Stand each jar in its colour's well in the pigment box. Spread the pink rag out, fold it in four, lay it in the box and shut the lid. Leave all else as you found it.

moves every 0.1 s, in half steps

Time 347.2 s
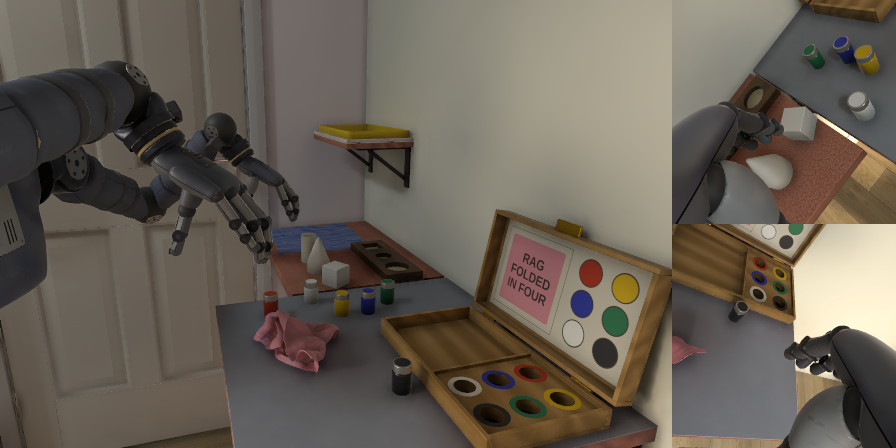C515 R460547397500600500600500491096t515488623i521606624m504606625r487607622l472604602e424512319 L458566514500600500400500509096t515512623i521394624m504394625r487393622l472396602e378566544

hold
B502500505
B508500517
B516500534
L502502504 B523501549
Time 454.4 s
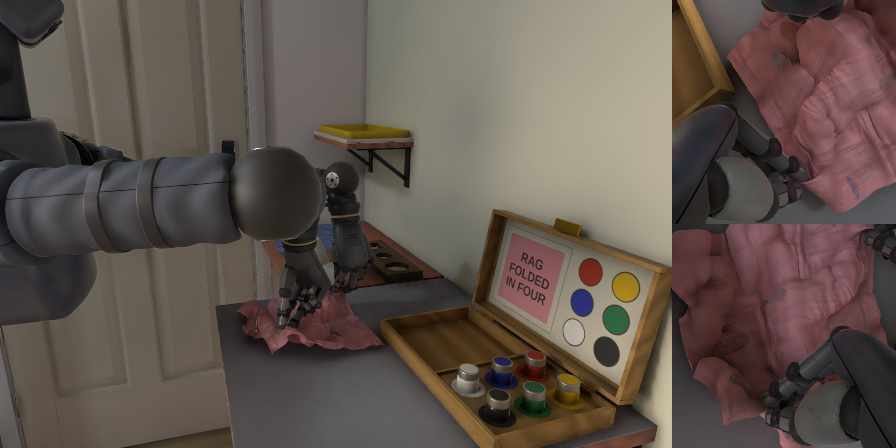C515 R476594438471583452543556571000t514539626i525549625m507551626r490543556l478542551e482522365 L500595480486591539465458584000t514460625i525450626m506449625r490457556l478458551e434560517

hold
hold
hold
R502502504 L500500502496500498500
R505504510502500500500 L499502506492498497500
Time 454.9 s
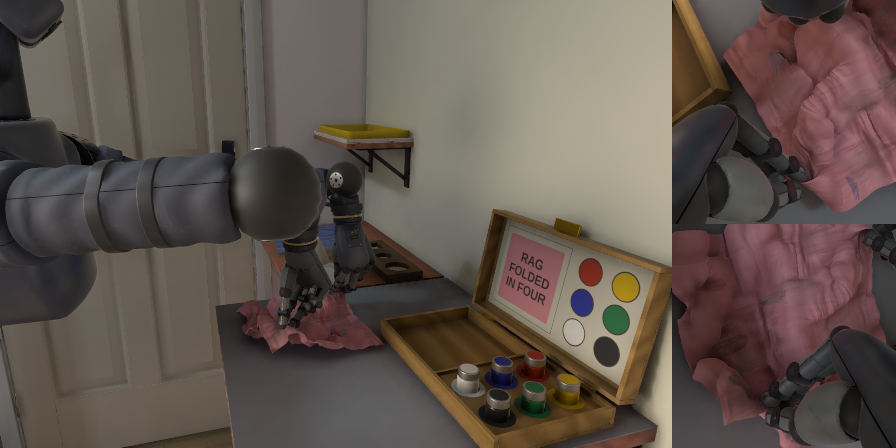C515 R476594438472583452543556571000t514539626i525549625m507551626r490543556l478542551e482523365 L500595480484590540466457584000t514460625i525450626m506449625r490457556l478458551e434559517

R506508519504500498500 L499504512485494493500
R508512523504500496500 L501506516477492490500
R508516521506500497500 L500506520475492490500
R507518515506500497500 L498506518477492488500
R503516508 L499506512483494490500
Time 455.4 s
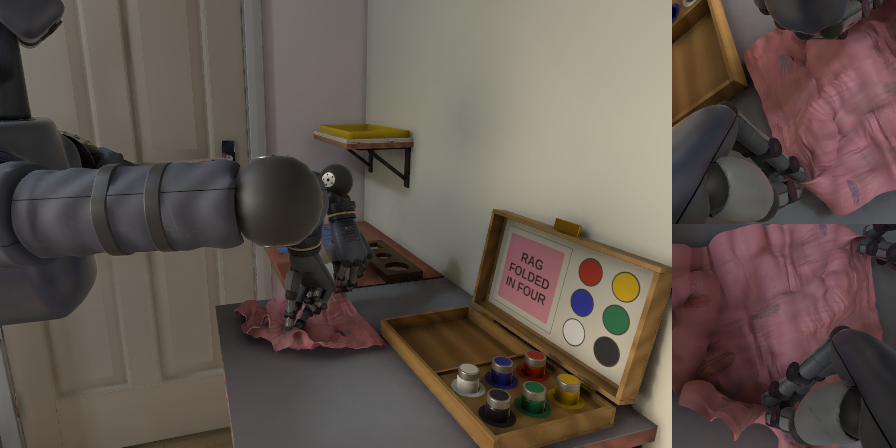C515 R478598443474586456544551574000t514539626i525549625m507551626r490543556l478542551e482525368 L500597484490597521457477588000t514460625i525450626m506449625r490457556l478458551e427565523

R502512504502500498500 L499504506488496495500
L500502504
R500502500 L500500502
hold
hold
R498506498504500498500 L500504500
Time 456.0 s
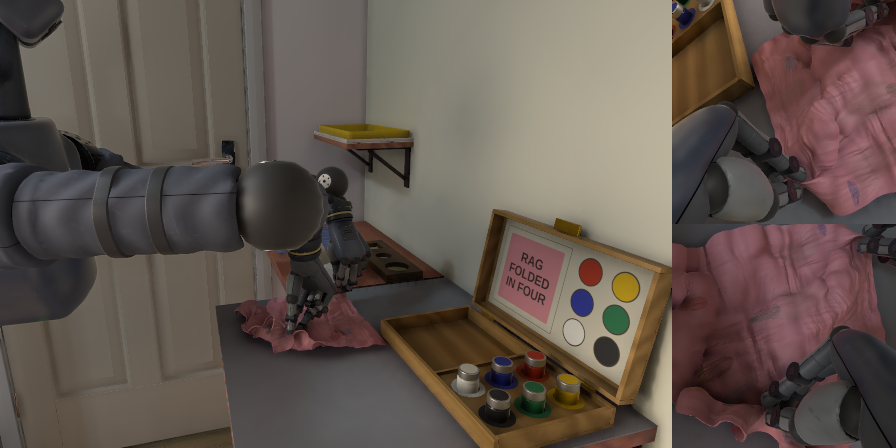C515 R478600444474586457545550574000t514539626i525549625m507551626r490543556l478542551e482526368 L500597485492598515455483588000t514460625i525450626m506449625r490457556l478458551e425567525

R497512494506500497500 L500508500498500500500
R491516483511500493500 L500512500496500498500
R488514475515500491500e496498451 L500512500496500498500
R483508470517500491500 L498512498496500498500e494512499
R481504466517500489500 L497512494496500498500e492506499
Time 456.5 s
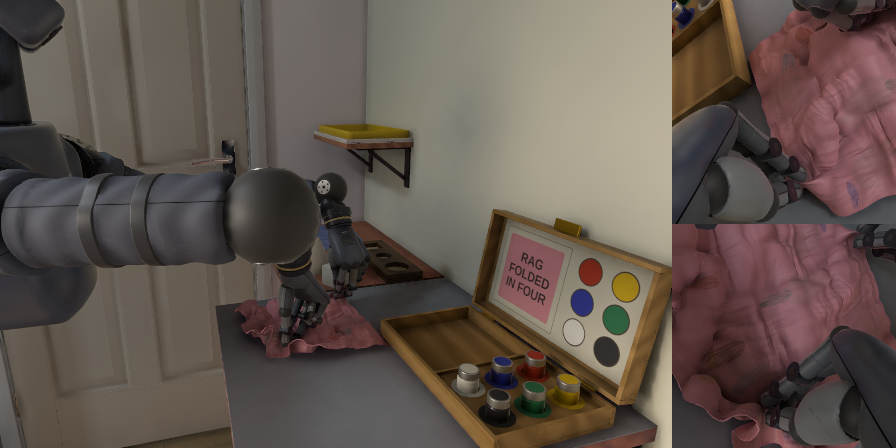C515 R476604440480592467548539579000t514539626i525549625m507551626r490543556l478542551e481527359 L500600485493599513455486588000t514460625i525450626m506449625r490457556l478458551e423570525

R481502466517500489500 L497512494496500498500
R481504466515502491500 L497516494496502498500
R486500475512500495500 L498510496
R489500483508500497500 L498508496498500500500
R495502492
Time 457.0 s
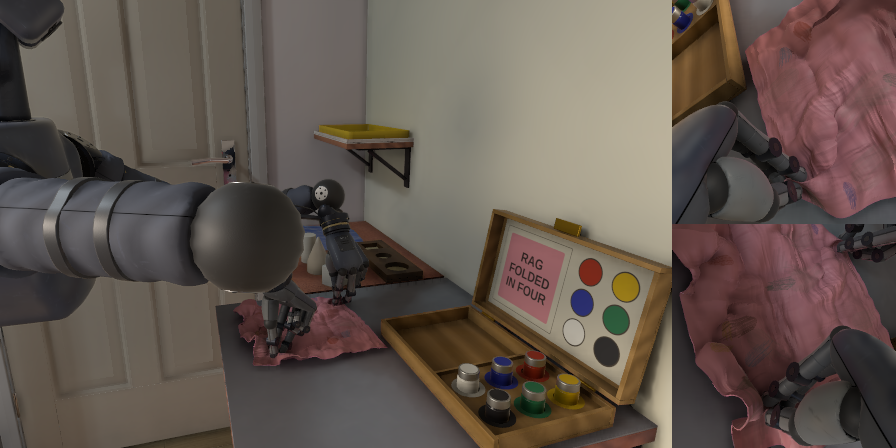C515 R472604433487597479550525583000t514539626i525549625m507550626r490543556l478542551e479528345 L499603483495599510456489589000t514460625i525450626m506449625r490457556l478458551e421571525

R498502498 L500502500
hold
R500500500
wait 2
R500500500502500498500 L500500500498500498500
R498502498507500495500 L500502500496500498500
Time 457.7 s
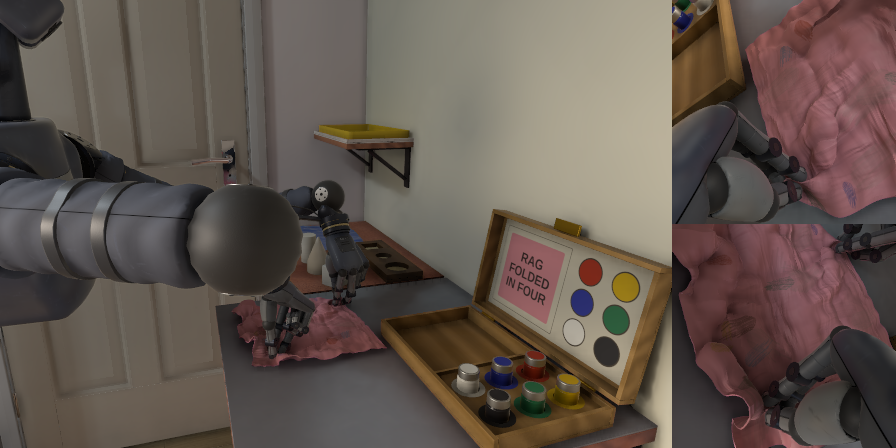C515 R472604432487597480551524583000t514539626i525549625m507550626r490543556l478542551e478528345 L499604483495599510455489589000t514460625i525450626m506449625r490457556l478458551e421572525

R498502498513500491500 L498504502494500497500
R498504496519500490500 L498504502492500495500
R498506496521500490500 L500506502490500495500
R498506496519500490500 L500506502490500497500
R498506498515500491500 L500506502494500497500
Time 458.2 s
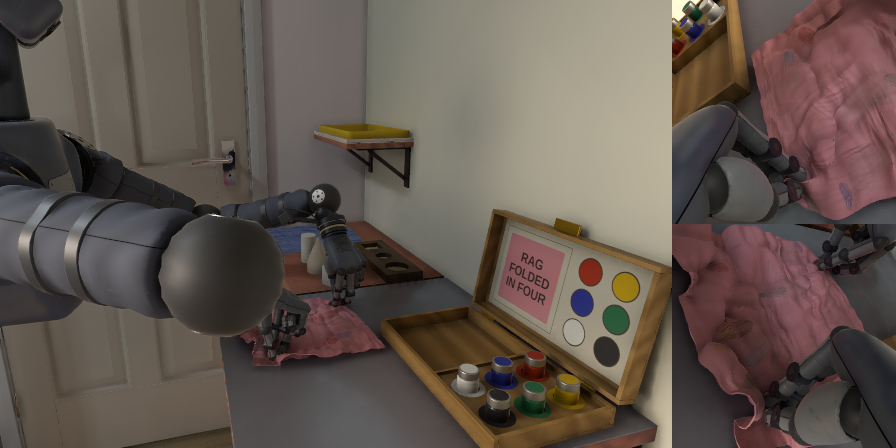C515 R471604432497600496552505585000t514539626i525549625m507550626r490543556l478542551e475533336 L499604483499600502455498589000t514460625i525450626m506449625r490457556l478458551e418574526

R498506498508500495500 L500508502496500498500
R498508498504500498500t502511496i498499499m499499498r500499502l500499501 L500506504t502491496i498502499m500501498r500500502l500501501
R498508498t501496498i500512501m500511499r500498507l501498505 L499506506t501506499i500488501m501489500r500501504l501502505
R498508496t501485499i500519500m500519499r500498506 L499506506t501516499i499481500m501481500r500501506l500501506
R498506496t501482500i501520500m500519500l501498506 L497506506t501519500i499480500m500481501r500501504l501501507
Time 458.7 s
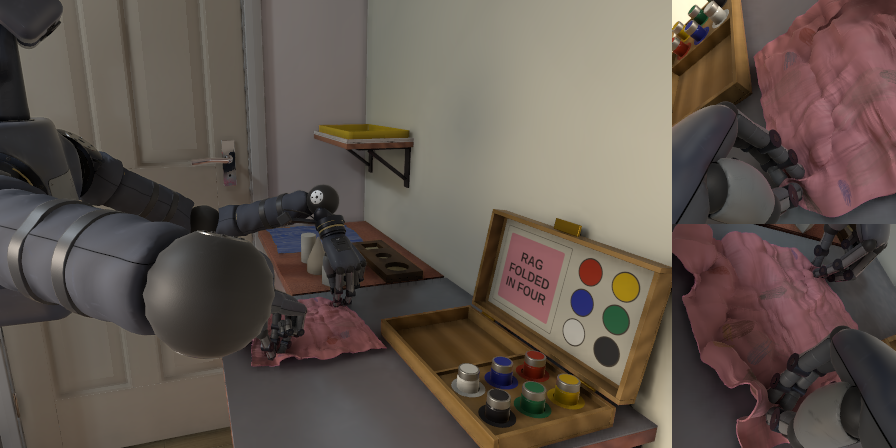C515 R471604432500600500552500586007t515536624i524556625m507559625r490541561l479540555e474535334 L499604484501600500455500589008t515464624i524444625m506439625r490458560l478460555e417575526

R499506494t500482500i499520499m499515500r500500502l500499504 L497506506t500514500i499481499m500489500
R499506494t500487499i498514499m500505500r500500502l500500503 Lt500508500i499486499m500495500r500500502l501501503
R499506494t500490499i498509499r500500502 L500504504t500505500i499490499m500497500
Rt500493500i500502501m500499501r500500502 L497504506t500505501i500496500r500500502
R498504496t500505501 L497504506t500501501i501497501r500501503
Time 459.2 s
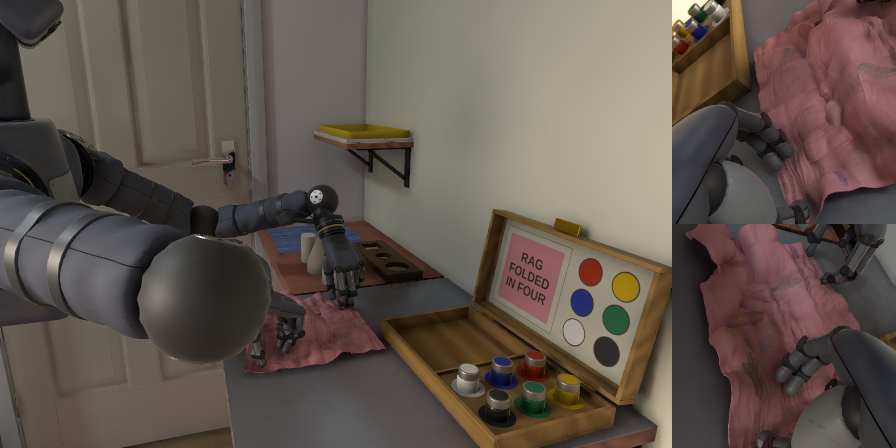C515 R471605430500600500552500586042t515517623i523577624m507572625r490541564l479539559e473535332 L499605485500600500455500589036t515477624i523423624m506428625r490459564l479461560e417575527

R497504494t501514500i501496501m500498500r500500499l500500498 L497504506t500497500i501500501m500500501r500501502
R496502496t501520497i500493499m500495498r500500497 L500500504500494500500t500499500
R500500498500502500500t501513498i500495500m500496499l501500497 L500494502500490500500t500503500i500503500m500499500
R502492500500504500500t500504500r500500497 L500480502500482500500t500505500i500503500m500498500
R500484500500506500500t500498501r500500497l501501498 L500468500500474500500
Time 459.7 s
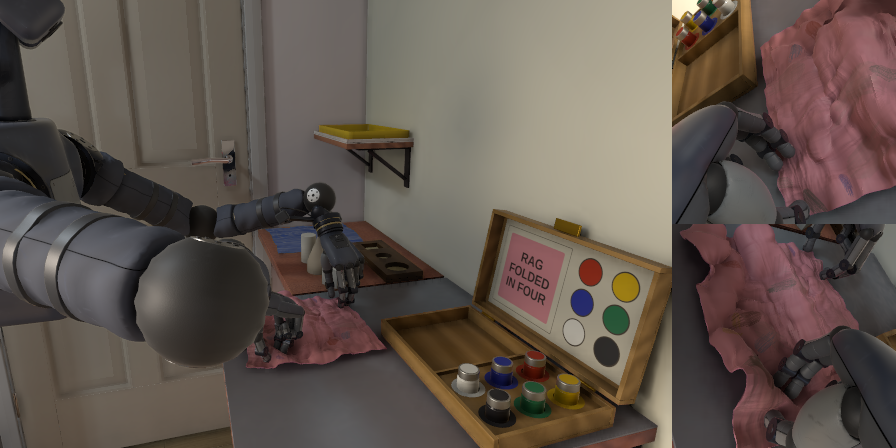C515 R470604430500600500553500585020t516535622i523571625m506568624r490541562l479539557e473535332 L498604486500600500450500587036t515477624i523424625m506428625r490460566l479461560e415575528

R498476500500510500500l500500498 L496466498500468500500
R500472500500512500500t499486502i500503500m500507501r500500505l500500504 L492468497500466500500t500497500i500503500m500504500
R506470501500514500500 L486474497500466500500i500504500
R510470501498514500500t499494501i500498500m500500501 L482480494500466500500
R516476501498514500500l500500501 L474488494500466500500t500500501i500499500m500501500
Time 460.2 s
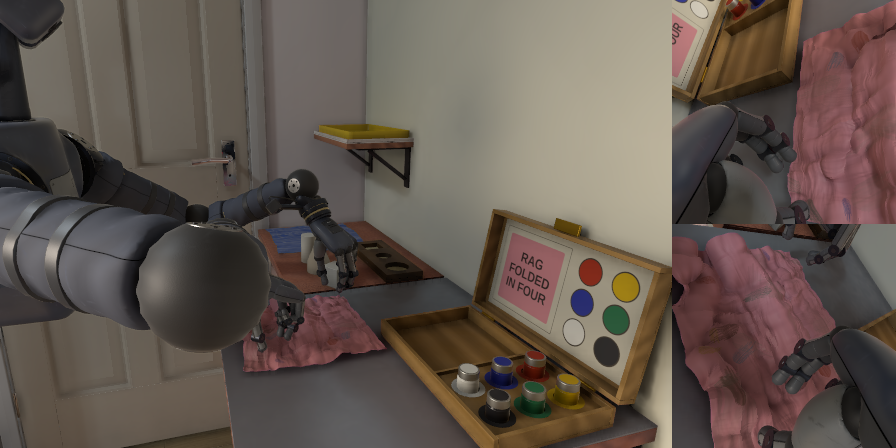C515 R471597430500600500562500578036t515522624i523573625m506573625r490540565l479539559e473532332 L496595485501600500424500565032t515477624i523429625m506430625r490460566l479461560e411575532

R524482502500516500500m500496500 L469494491500466500500t500495500i500502500m500503500r500500499l500500499
R532490503500516500500m500499500 L465496489500466500500t500499500i500500501m500501500r499500500l500500499
R538496503500516500500 L463498489500466502500t500494499i500504500m500503499r500500499
R540500504500516500500e505494508 L463500489500466502500t500499500i501500500m500499500r500500501l500500501
R540500504500516500500 L463502489500466500500t500502501i500501500
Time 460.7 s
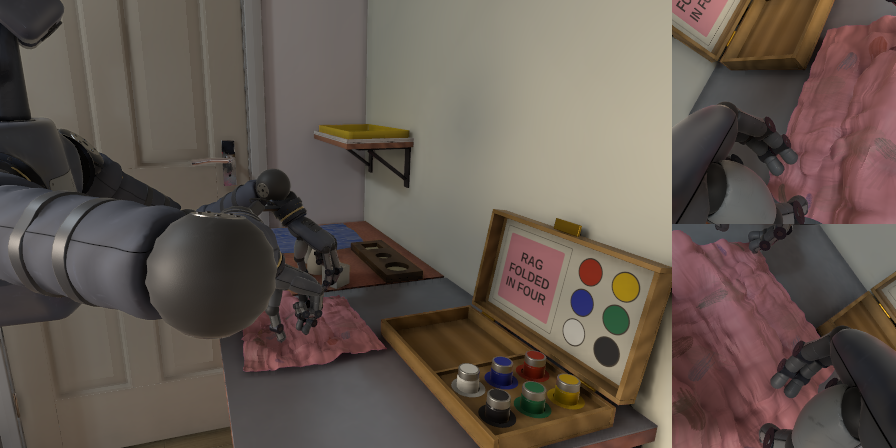C515 R480594430500600500574500568031t515524624i523570625m506569625r490541566l479539560e474531335 L486594482500600500407500537026t515473624i524431625m506433625r490460565l479461559e404579533

R536500503500514500500 L463500489500466500500t500503501
R532500503500512500500 L463500489500466502500
R524500500500510500500 L465500489500468502500
R518500502500508498500 L467500491500472500500
R514500501 L475500492500480500500
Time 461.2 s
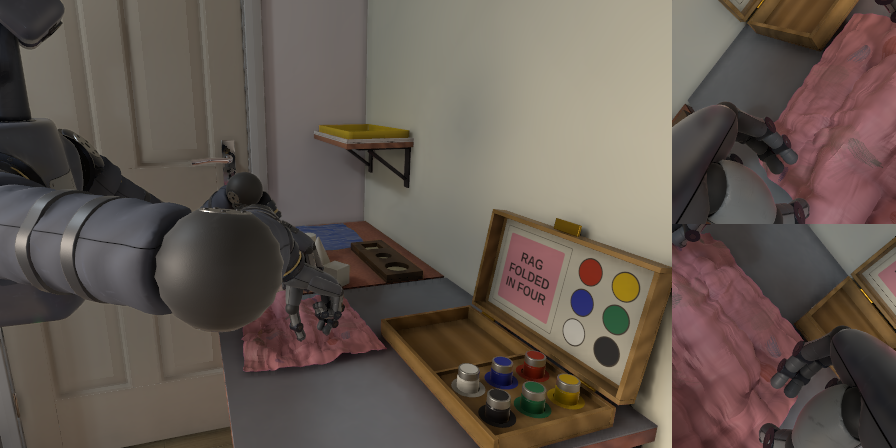C515 R488594431500600500581500559031t515524624i523570625m506569625r490541566l479539560e475531336 L476594479501600500400501507029t515475625i524430626m506431625r490460566l479461560e401583532

R508500501500502500500 L486500495500486500500
L494500497
hold
hold
R500512500 L500514500
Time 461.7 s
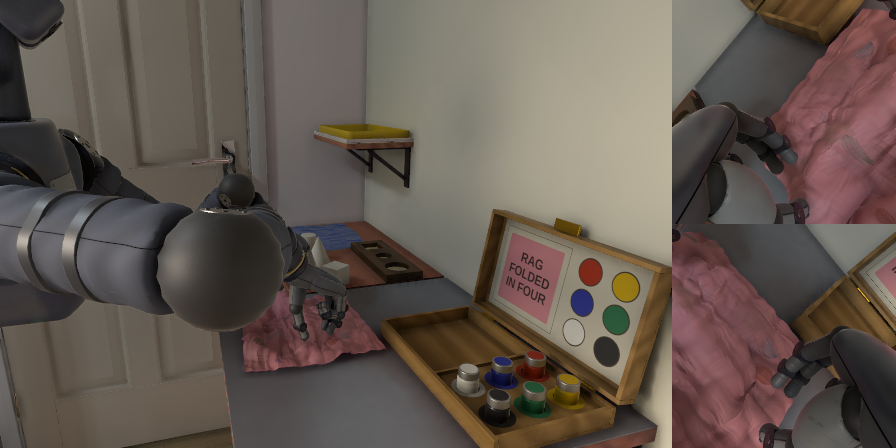C515 R489594431500600500581500558031t515524624i523570625m506569625r490541566l479539560e475531337 L474594479501600500400501501029t515475625i524430626m506431625r490460566l479461560e401584531

R498526498 L500528498
R498538496500502500500 L498538498
R498542496e500520502 L498542498500502502500
R498538498e500518504 L498538500
R500526500e501510506 L498528500500500500500
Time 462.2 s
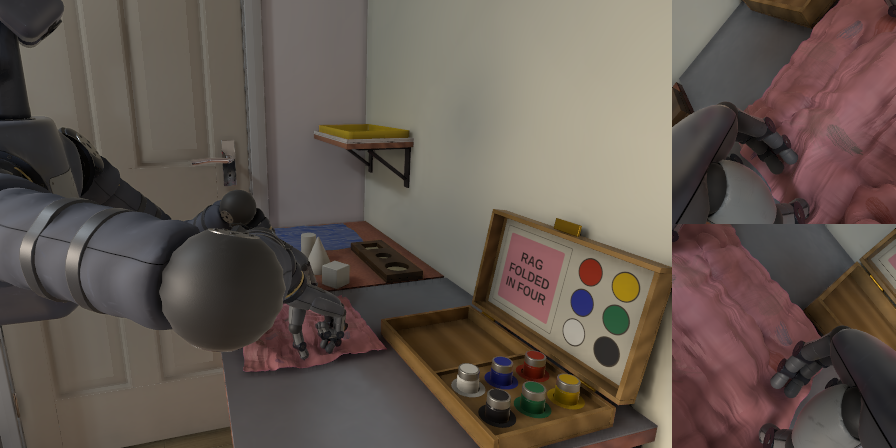C515 R489602430500600500582500558031t515524624i523570625m506569625r490541566l479539560e475536337 L474602478499600500400499502029t515475625i524430626m506431625r490460566l479461560e396587530

R498514500e502504504 L500516500
R498506500e500504500
Rt501504500i501496500m500495500 Lt500494500i500505500m500505500
Li500505500
Ri500496500m500495500 Li500506500m500505500
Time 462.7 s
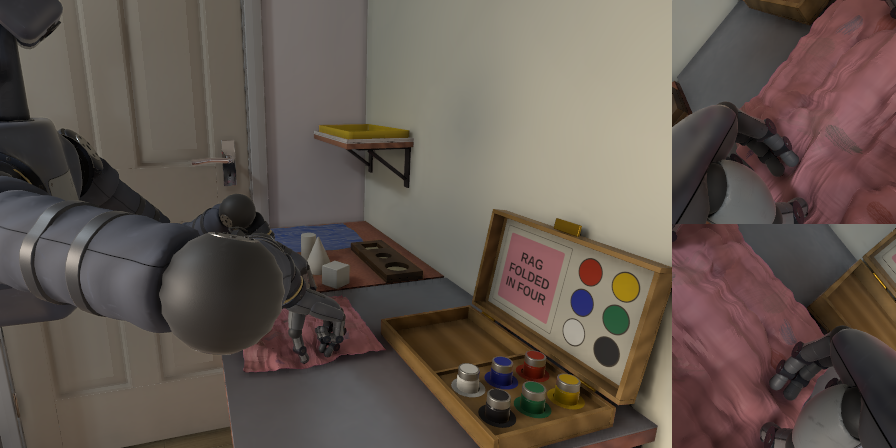C515 R489604430500600500582500558026t514526624i524567625m506566625r490541566l479539560e475536337 L474604478500600500400500501024t514473625i524434626m506435625r490460566l479461560e396588530

Rt501504500i500495500m500495500 Lt501494500i500506500m500505500
Rt501504500i500495500m500495500 Lt501494500i500506500m500505500
Rt501504500i500495500m500495500 Lt501494500i500506500m500505500
Rt500505500i500495500m500495500 Lt501493499i500506499m500505500
Ri500495500m500495500 Lt501493499i500506499m500505500
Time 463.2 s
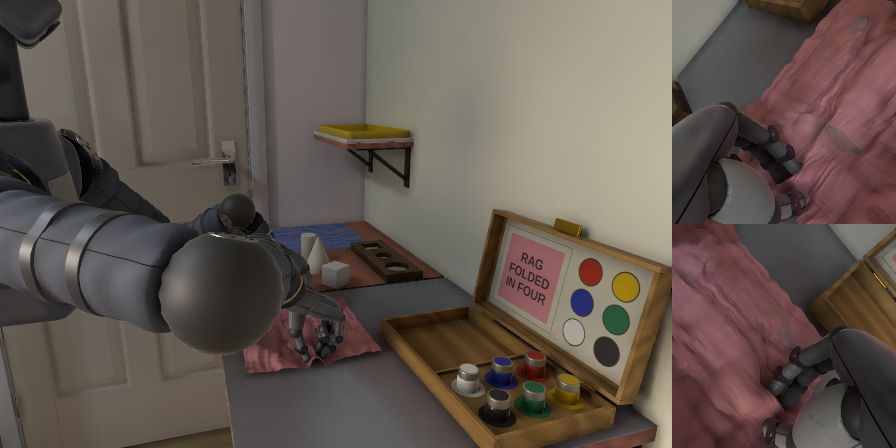C515 R489604430500600500582500558015t515530624i524560625m506559625r490541566l479539560e475536337 L474604478500600500400500501010t514467625i524442626m506442625r490460566l479461560e396588530

R502506500t500505500i500495500m500495500 Lt501493499i500506500m500505500
Rt501505500i500495500m500495500 Lm500505500
Rt501505500i500495500m500495500 Lt500495500i500505500m500505500
Rt501506500i500494500m500495500 Lt500495500i500506499m500505500
Rt500506500i500494500m500495500 Lt500497500i500506499m500506500
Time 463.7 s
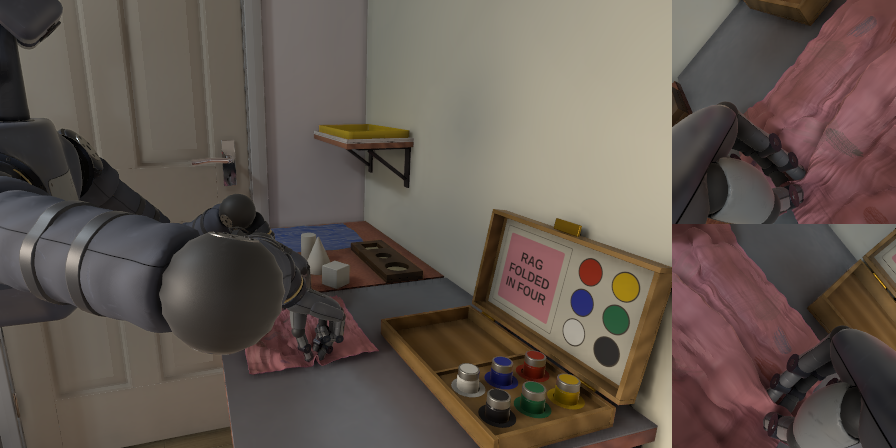C515 R489604431500600500582500558004t515534625i524553626m506552626r490541566l479539560e475536337 L474604478500600500400500501000t515463625i524447626m506447626r490460566l479461560e396588530

Rt500506500i499494499m500495500 Lt500494499i499504499m500503499
Rt500504499i499497499m500498499 Lt501487496i497507498m499506497r500500498l500500498
Rt501511496i498495498m499495497r500500499l500500499 Lt501481494i496509497m499508496r500500497l501500497
Rt501517494i498493497m499492496r500500497l500500497 Lt502480493i497511496m499509495
Rt502519494i498491497m499491496 L500508502r500500497l501499497
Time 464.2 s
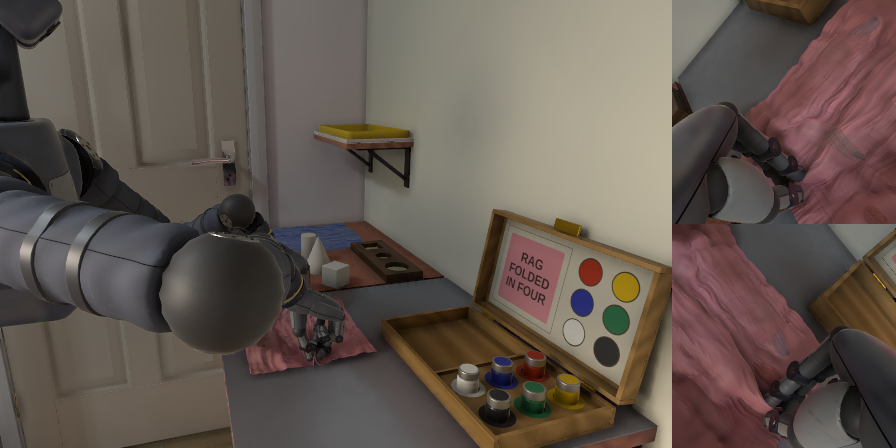C515 R489604431500600500582500558000t515536625i524548625m506549626r490541564l479539558e475536337 L474604478500600500400500501000t515463626i524449626m507449626r490460563l479461557e396588530

R502500500r500500497l501500497 L500502502r500500497
R500490500r500500497l501501498 L500492502l501500498
R500472500l501501498 L500472502r500500497l500500498
R500450500r499500497l500500498 L500450500l500500498
R500448498l500500498 L498446498r500499497l500500498
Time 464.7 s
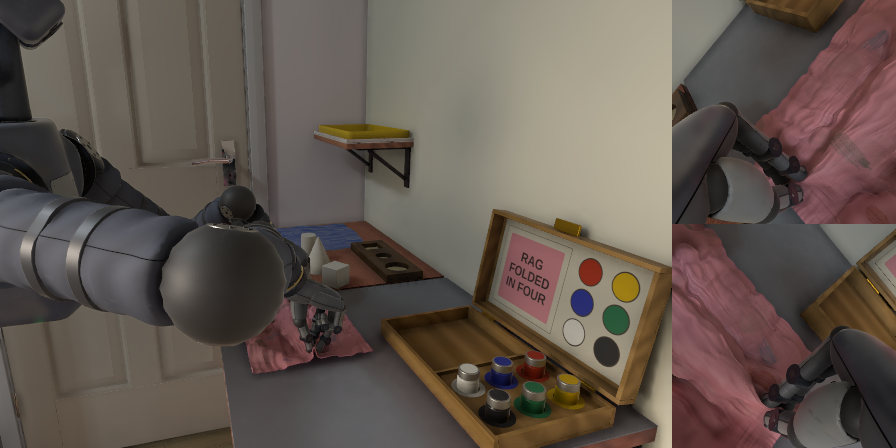C515 R489598431500600500582500558000t515537625i525547624m507549626r490541560l479540555e475533337 L474599479500600500400500501000t515462625i526450626m507449626r490460559l479460554e399586530

R500460498r500501497l500500498 L500460500l500499498
R500478500l500501498 L500478500
Rr500501498l500501498 Lr499499498
R500498500r499501498 Ll500499499
Rl500501499 L500500502r499499499
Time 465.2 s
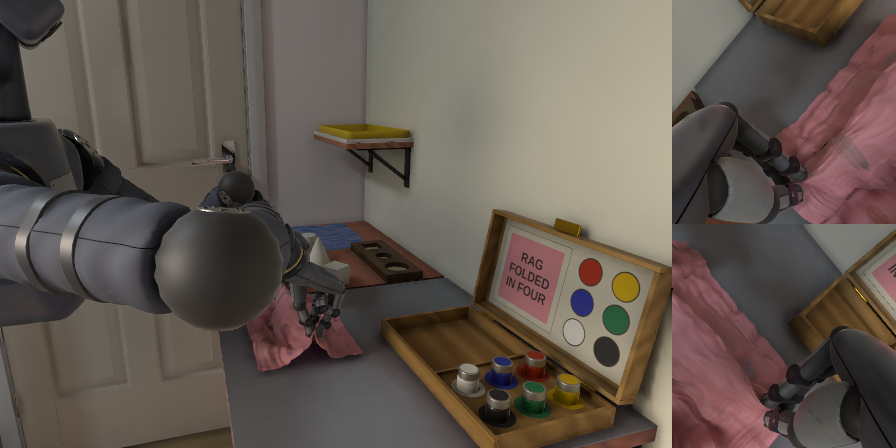C515 R489593431500600500582500558000t515537625i525547624m507549626r490542557l478541552e475531336 L474593478500600500400500501000t515462625i526450626m507449626r490459557l478459552e402584530

Rr500501499 Lr500498499l500499499
R498492498r500501499 L498492500
R492480497 L492480497
R484458495e497470494 L482458494
R475436490 L474436494e527470508
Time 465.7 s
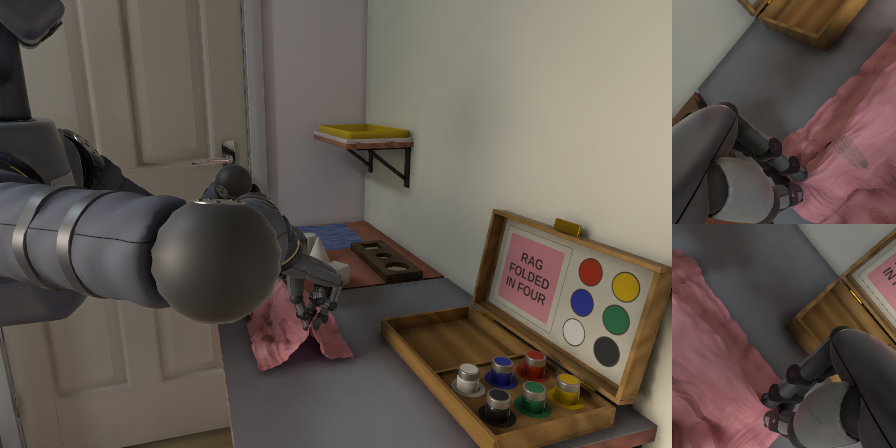C515 R488589430500600500582500558000t515537625i525547624m507549626r490543556l478542551e475527335 L473590478500600500400500501000t515462625i526450626m507449626r490457556l478458551e404582530

R469424487 L468422493e538446525
R465420487 L464418493e539422538
R461440485 L459440490e523420540
R451480482 L451480486e499442538
R465520487498500504500 L465520489500500504500e483462533
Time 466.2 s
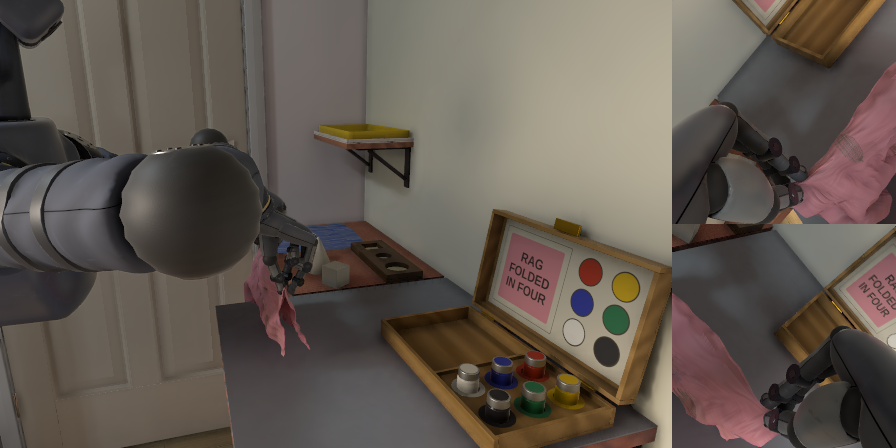C515 R478572427500600500582500558000t515537625i525547625m507549626r490543556l478542551e472519332 L463572475500600500400500501000t515462625i526450626m507449626r490457556l478458551e410566539

R498550498497500508500 L496550500497500508500e473480528
R529566509497500512500 L527566510495500512500e475502516
R547568514495500514500 L547566518495500514500
R557562517495500514500 L555562519495500514500
R561558519497500512500m498491495 L559558519497500514500
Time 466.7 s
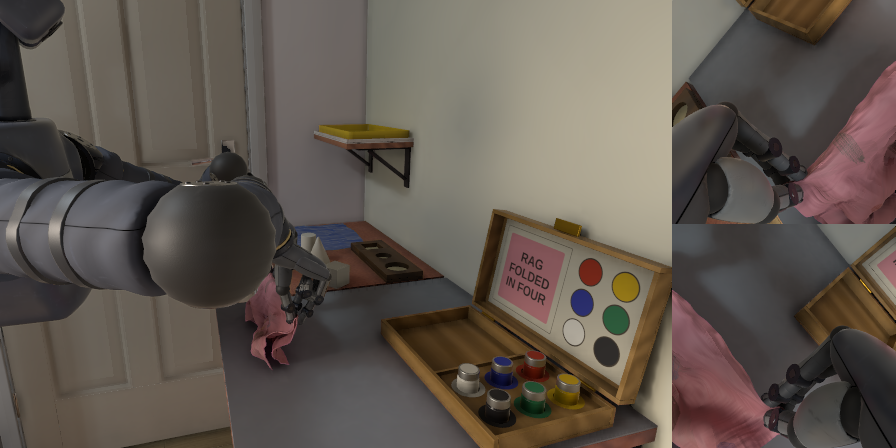C515 R483587428490599497581510557000t515537625i525547625m507549626r490543556l478542551e474526335 L468587477490599497401490501000t515462625i526450626m507449626r490457556l478458551e406566542

R563554520497500512500 L560554521497500514500
R563552520497500512500e513516531 L562552522495500512500e514520479
R563548518497500512500 L560548521495500510500e516520477
R557540517497498510500 L555540519497500510500
R549530514497500508500 L547530516497500508500
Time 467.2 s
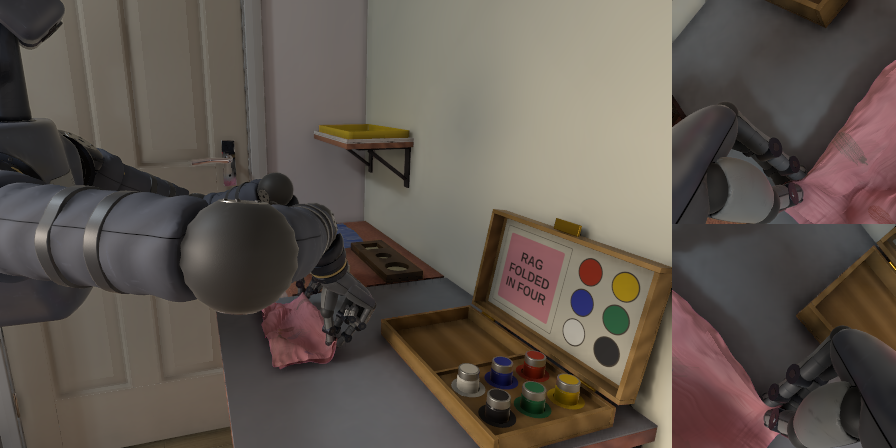C515 R497599433479598494580521557000t515537625i525547625m505548626r490543556l478542551e478531343 L482599482479598493402479502000t515462625i526450626m507449626r490457556l478458551e411569536

R539522511497500506500 L539524513497500506500
R528516506 L525516510500500504500
R514508503500500500500
L502504502
hold
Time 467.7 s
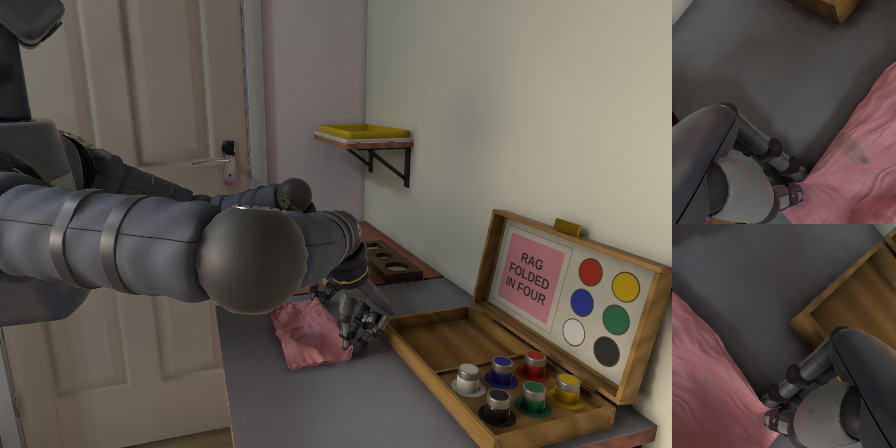C515 R504602435475597492579525557000t515537625i525547625m505548626r490543556l478542551e479533347 L489602484475597492403475502000t515462625i526450626m507449626r490457556l478458551e414569534

hold
Rt501516494i497496498m501495496r500500501 Lt502483494i496507497m499507496r500500501l500500501
Rt500504497i499505501m501505499r500498503l500500502 Lt501495497i499495500m499497498r500501502
R500500498t500492499i500518502m502517500r500498506l501497505 Lt501509499i499486500m499486499r500502505l501501504
Rt500487499i501522501m501519500r500498509l501497507 Lt501513499i501482500m499483499r500502509l501502505
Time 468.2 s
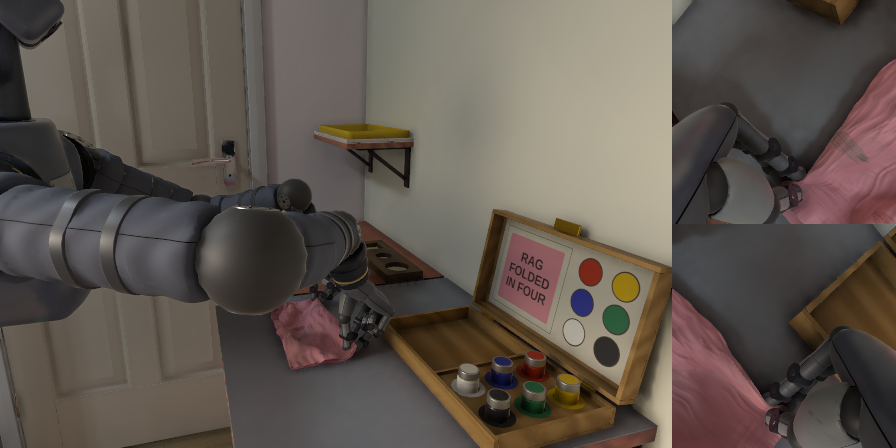C515 R504603435476597492579524557001t515537624i524552626m506554625r490541559l478541553e479533347 L489603484475597493403475502002t515462624i524446627m507444625r490458558l478458552e414569534

Rt500486501i500519500m500517501 Lt500515500i500483499m500485500r500502507
Ri499509498m500508500l500500504 Lt500508500i499491499m500493500
Rt500497500i499502499 Lt500503500r500500502l500500502
hold
Ll500500502
hold
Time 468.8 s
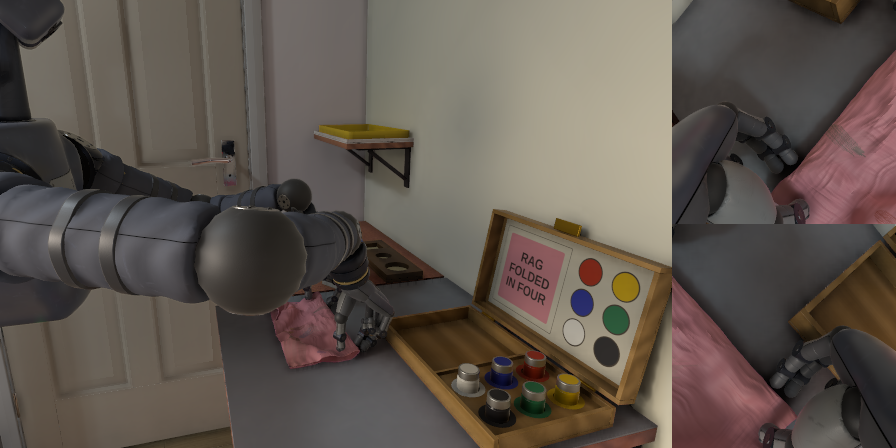C515 R504603435476597492579524557031t515524624i524569625m506570625r490540566l478539560e479533347 L489603484475597493403475502030t515476624i523431625m506430625r490460566l478460558e414569534

R500498500500498500500t500495500i500505500m500505500 L500498500t500505500i500495500m500496500
R500492500502494500500 L500494500l500501501
R500482500502486498500 L500488500500500498500t500504500
R498472500504476496500m500501500 L498482498500502496500
R496466502506470497500 L498474500500502496500l501500500
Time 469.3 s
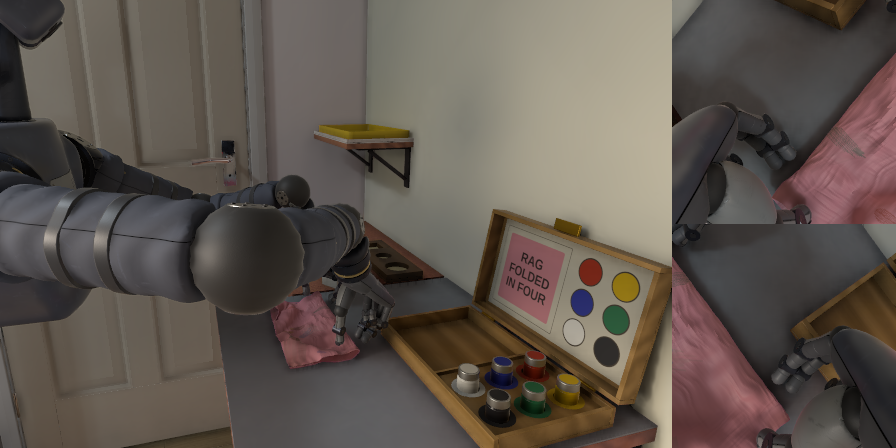C515 R504598435478597492570522568040t515519624i524574625m506575625r490540566l478539560e479532345 L489600484477597493403477503039t515481624i523426625m506426625r490460566l478461560e414569534

R496466504507468495500 L498468502503502494500
R493470505507466495500 L498462504503502492500
R489476509506466497500e499492494 L493456507503502492500
R485484515506466497500e502494500 L489454513503502492500
R480492518507466495500 L484456519503504492500
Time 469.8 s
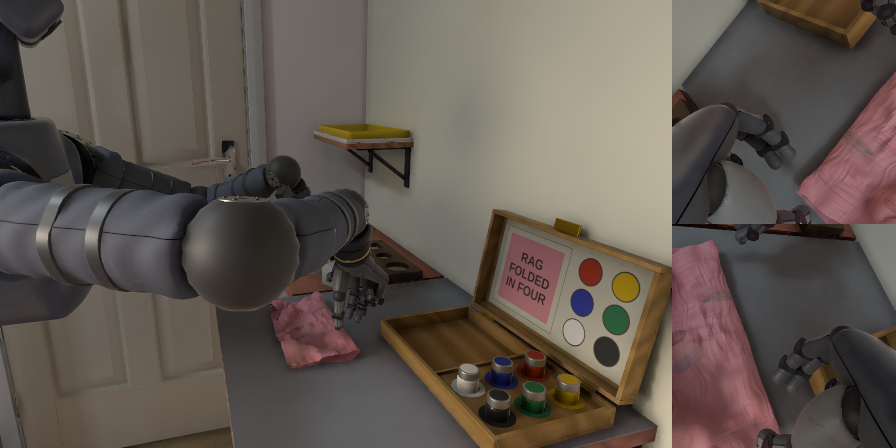C515 R502592437485598492548515586040t515519624i524574625m506575625r490540566l478539560e478530343 L488590486483598495401483504040t515481624i523426625m506426625r490460566l479461559e413565537

R476498524507466495500 L480460522501504492500
R472500526506466497500 L478464526501502492500
R471504528506466497500 L477466528503502492500
R471506528506466497500 L477466528503504492500
R471508528506466497500 L477464528503504492500
